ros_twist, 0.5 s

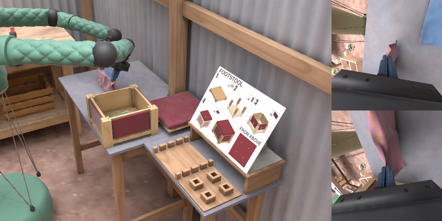R 713 -158 130, -46 0 -89, 89 0 -46, 2. L 713 15 131, -46 -1 -89, 89 3 -46, 2. Base. Camera 43 -1941 1103, 42 74 -53, 87 -49 1

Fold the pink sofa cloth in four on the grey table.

right_twist: {linear: {x: -0.001, y: 0.000, z: 0.002}, angular: {x: 0.01, y: 0.02, z: 0.00}}
right_gripper: {position: 0.000}
left_twist: {linear: {x: -0.002, y: -0.001, z: 0.005}, angular: {x: 0.00, y: 0.01, z: 0.00}}
left_gripper: {position: 0.000}
cmd_vel: {linear: {x: 0.000, y: 0.000}, angular: {z: 0.000}}
